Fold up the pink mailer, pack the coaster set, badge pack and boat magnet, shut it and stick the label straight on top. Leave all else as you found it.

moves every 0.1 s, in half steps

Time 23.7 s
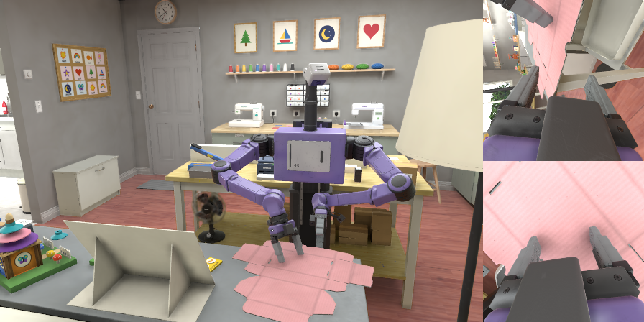C514 R544670543527589463419500441083e476610627 L575669570478543413511590542078e659617584

L493502468
L498500487
hold
hold
hold
hold
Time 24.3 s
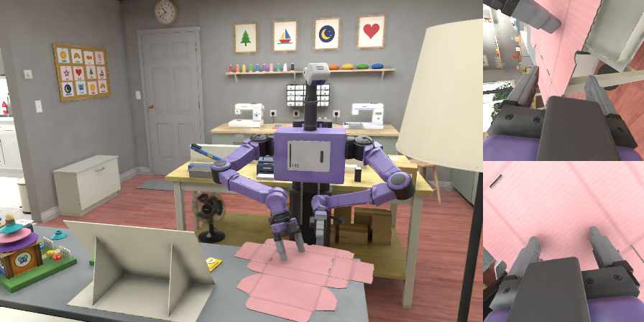C514 R546670547525591467421500439083e476609627 L574669568478543412511590541078e658615583

hold
R505514512502496501500
R507514516502494501500
hold
hold
hold
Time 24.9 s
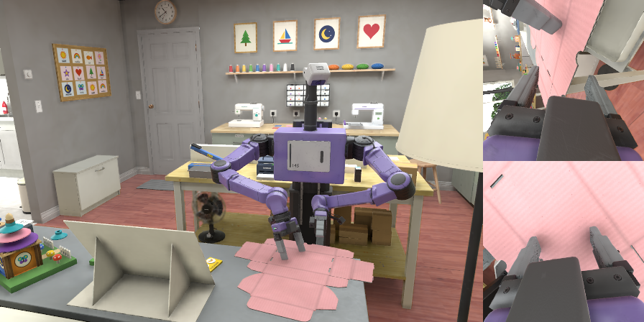C514 R546670548526591467422500438084e475609627 L574669568478543412511590541078e658615583

R504516509
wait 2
R506514522503482502500
R507514532503470502500
R505516531502470504500
hold
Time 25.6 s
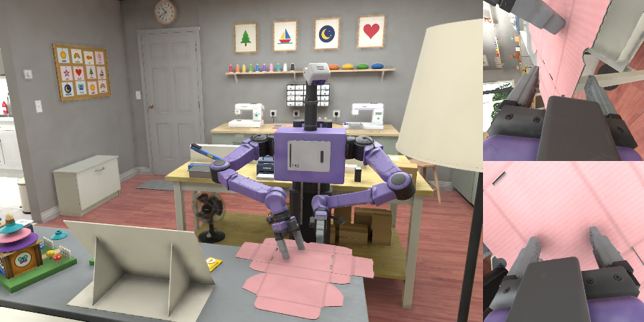C514 R547670551530591470429500429084e474609628 L574669568478543412511590541078e658615583

hold
L498500499
hold
hold
R499514513502490501500
R499514518502484501500
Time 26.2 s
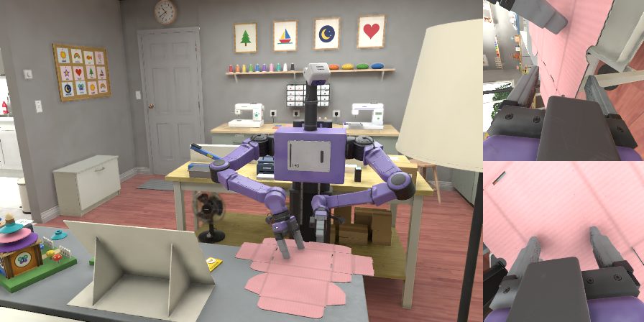C514 R547670552531591471432500427084e474609628 L574669568478543412511590541078e658615583

R499514518
R499516513502490504500
R499516509502494504500
hold
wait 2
L493502500500500500472
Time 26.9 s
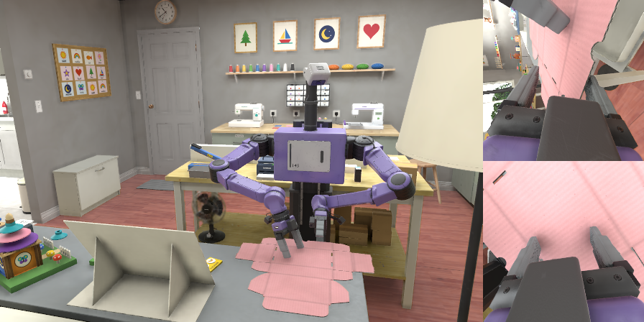C514 R547670553532591472435500424084e473609629 L574669568478543412511590541078e658615583

L487502502500500500460
L487502502500500500460
L491498499499500502461
hold
hold
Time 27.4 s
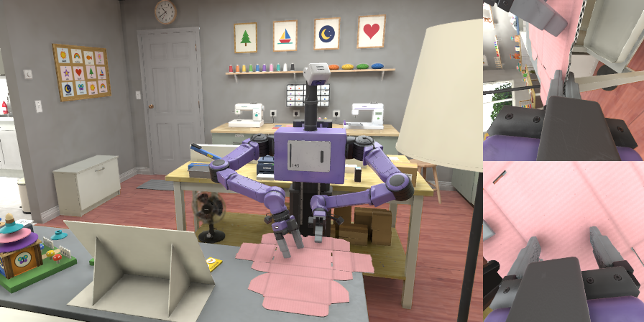C514 R547670553532591473435500424084e473609629 L573669569478543412510591541007e656616583

hold
R496510507502496501500 L496498495503500499500
R480482507500490496500e484500516 L495494493515500495500
R457450510501484491500e466490531 L496492491528500491500
R423430506498482487500e449480547 L495490488541500489500
R399424499496482486500e447480555 L499492495549500487500
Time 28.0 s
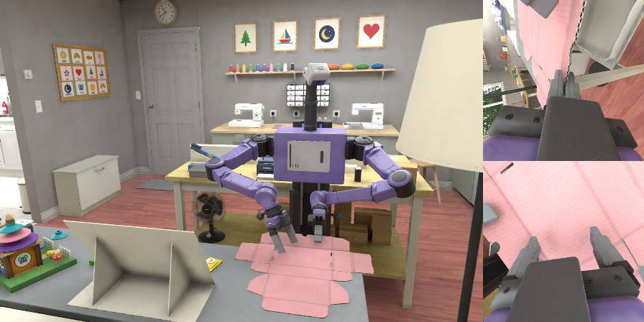C514 R540663554538589475441502419084e469608633 L572668567479555419514583553007e657613582

R384432497496482486500e450484557 L499492495552500486500
R377440495497482485500 L499494495549500487500
R376442494497482485500 L499504502538500490500
R374442493497482485500 L502516508525500494500
R376440497496482486500e477486531 L502532508
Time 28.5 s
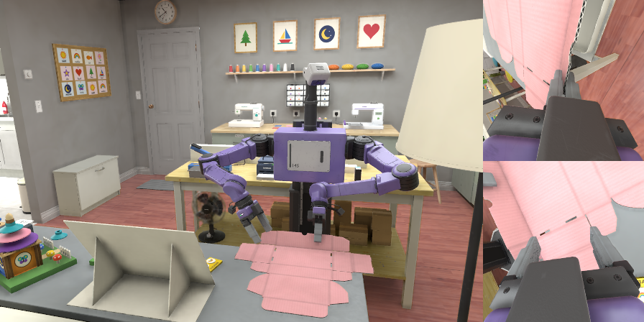C514 R516651553549584479452506413084e461604643 L572667567483574435518567572007e660605581

R388436501497482485472e483488525 L501546503
R428428520497480482500e483488525 L498560492
R474416540497476477500e481484533 L495562481509500496500
R515404562495472476500e479482536 L493554464
R538402569495470476500 L494542459
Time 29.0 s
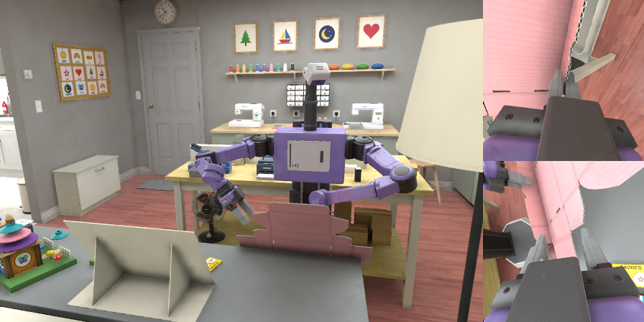C514 R506635559563576485467509406056e457601649 L571676564483576438520565574007e658608581

R538426555497476482500 L495526465
R525458533
L498508487
hold
hold
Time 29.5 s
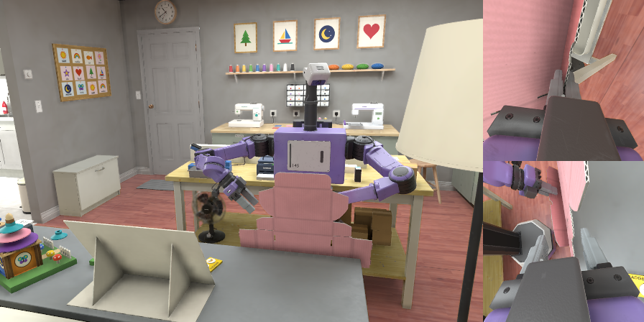C514 R510628565569572490475510404056e455599652 L571679561484577438519564574007e657608581

hold
R519528488506500494500 L500502493509498496500
R539554477511502490500 L500500493517498494500
R560576465517502487500 L499500490516498496500
R566580462517502487500e537540445 L499500490511500497500
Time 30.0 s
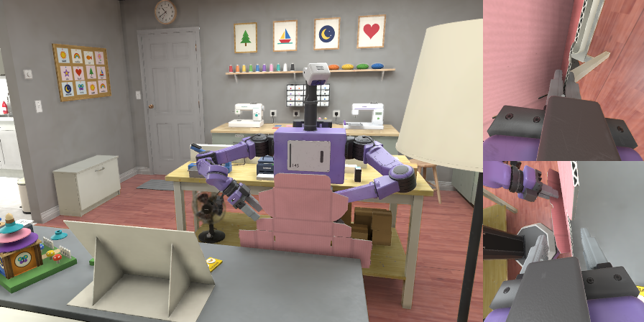C514 R516635562572569494476517404056e457602648 L571679561485581444521558579007e657607580

R558566472e531536458
R541544485
R522522494
hold
R503504499
